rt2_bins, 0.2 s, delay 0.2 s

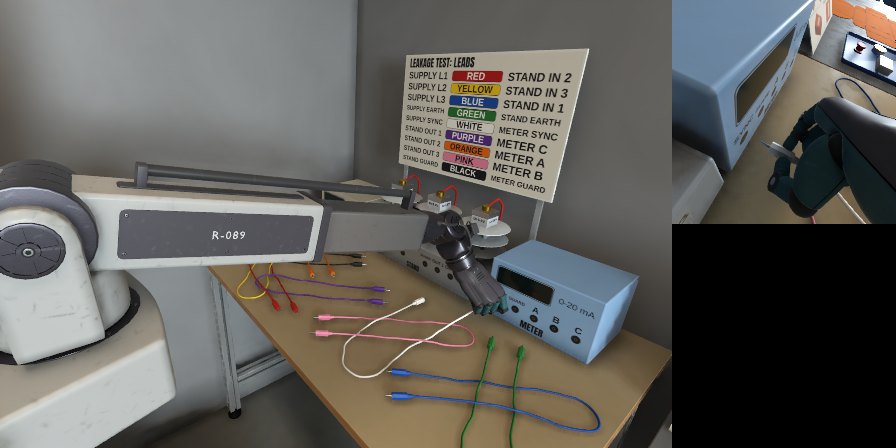R 768 -278 42, 36 6 -93, -20 -97 -14, 0, tips 18 36 104, 19 59 104, 7 33 70, -8 29 64, -17 31 56. Base. Camera -17 -502 557, 69 61 -38, 66 -75 1

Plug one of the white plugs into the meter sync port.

0 128 128 128 128 128 128 255 128 128 128 128 128 128 128 128 128 128 128 128 128 128 128 128 128 128
